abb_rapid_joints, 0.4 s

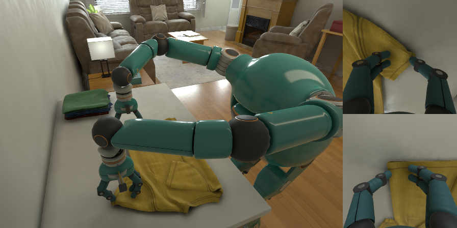R joints 123 62 -91 87 -76 82 49, 579 -187 27, 0 -1 -100, -100 -1 0, 35, tips 0 -27 145, 12 25 146, -12 26 146. L joints 125 39 -95 51 -71 84 36, 664 118 27, 0 0 -100, 100 0 0, 40, tips 0 29 145, 12 -28 147, -12 -28 147. Torso joints 367. Base. Camera 663 508 555, -31 -77 -56, -93 37 0
T_ROB_R: MoveAbsJ [122.8,61.9,-91.4,86.5,-76.2,81.8,48.9], vmax, fine, tool0;
T_ROB_R: g_MoveTo 35.0;
T_ROB_R: Set_thumb [0.0,-26.7,145.3];
T_ROB_R: Set_index [11.5,25.2,146.2];
T_ROB_R: Set_middle [-11.5,25.5,146.0];
T_ROB_L: MoveAbsJ [124.7,39.1,-94.6,50.7,-71.2,84.2,36.4], vmax, fine, tool0;
T_ROB_L: g_MoveTo 40.0;
T_ROB_L: Set_thumb [0.0,29.1,145.4];
T_ROB_L: Set_index [11.5,-28.1,146.9];
T_ROB_L: Set_middle [-11.5,-27.9,146.7];
Set_torso [367.2];
Set_base [0.0,0.0,0.0];

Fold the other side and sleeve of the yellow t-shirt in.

T_ROB_R: MoveAbsJ [121.7,61.6,-91.6,86.5,-76.9,80.8,49.0], vmax, fine, tool0;
T_ROB_R: g_MoveTo 35.3;
T_ROB_R: Set_thumb [0.0,-26.9,144.8];
T_ROB_R: Set_index [11.5,25.6,146.3];
T_ROB_R: Set_middle [-11.5,25.9,146.1];
T_ROB_L: MoveAbsJ [123.6,38.8,-94.7,50.6,-71.6,83.3,36.3], vmax, fine, tool0;
T_ROB_L: g_MoveTo 40.2;
T_ROB_L: Set_thumb [0.0,29.4,145.7];
T_ROB_L: Set_index [11.5,-28.4,147.2];
T_ROB_L: Set_middle [-11.5,-27.8,147.0];
Set_base [0.2,0.0,0.0];
